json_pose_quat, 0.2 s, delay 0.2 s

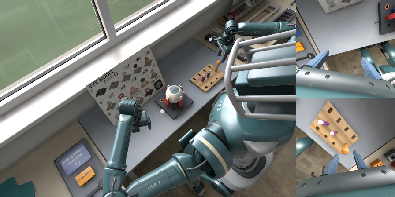R 376 -360 141, 0 1 -100, 87 -49 -1, 46. L 319 316 213, 0 0 -100, -48 -88 0, 100. Base. Camera 15 417 970, 45 -27 -85, -63 -77 -9
{"right": {"position": [0.376, -0.360, 0.141], "rotation": [0.004, -0.863, -0.506, 0.000], "gripper": 0.046}, "left": {"position": [0.319, 0.316, 0.213], "rotation": [0.000, 0.969, -0.246, 0.002], "gripper": 0.100}, "base": [0.000, 0.000, 0.000]}

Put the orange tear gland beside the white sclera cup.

{"right": {"position": [0.375, -0.358, 0.113], "rotation": [0.000, -0.863, -0.506, -0.001]}}
